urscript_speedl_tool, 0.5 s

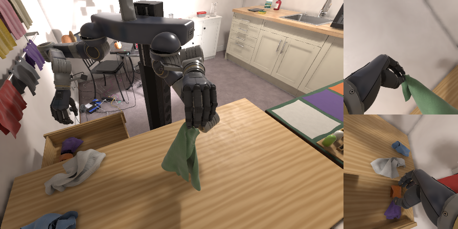R -491 517 562, 0 100 0, -3 0 -100, 40, tips 15 19 124, 21 74 125, 4 75 125, -13 75 122, -28 77 109. L 40 277 274, -1 71 -71, 1 71 71, 0, tips 16 -42 123, 21 -55 125, 4 -54 124, -13 -51 122, -28 -53 109. Base. Camera 1449, -2 67 74, 100 3 0

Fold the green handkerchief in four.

speedl(in_tool([0.000, 0.000, 0.000, 0.00, 0.00, 0.00]), a=5) # right
rq_move(148) # right
set_thumb([0.000, 0.000, 0.000]) # right
set_index([0.000, 0.000, 0.000]) # right
set_middle([0.000, 0.000, 0.000]) # right
set_ring([0.000, 0.000, 0.000]) # right
set_little([0.000, 0.000, 0.000]) # right
speedl(in_tool([0.119, -0.030, 0.032, 0.00, 0.13, 0.13]), a=5) # left
rq_move(255) # left
set_thumb([0.000, 0.000, 0.000]) # left
set_index([0.000, 0.000, 0.000]) # left
set_middle([0.000, 0.000, 0.000]) # left
set_ring([0.000, 0.000, 0.000]) # left
set_little([0.000, 0.000, 0.000]) # left
set_base([-0.013, 0.008, 0.182])
